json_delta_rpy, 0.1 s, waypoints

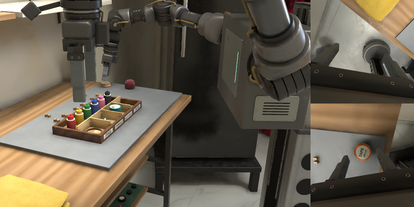R 596 -613 67, 19 -1 -98, -6 -100 0, 68. L 499 406 352, 0 0 -100, 0 -100 0, 110. Camera 381 1012 549, -2 -93 -36, -100 1 2

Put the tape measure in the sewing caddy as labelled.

{"right": {"position": {"x": 1.0, "y": -0.5, "z": -20.5}}, "left": {"position": {"x": -0.5, "y": 0.7, "z": 0.0}}}
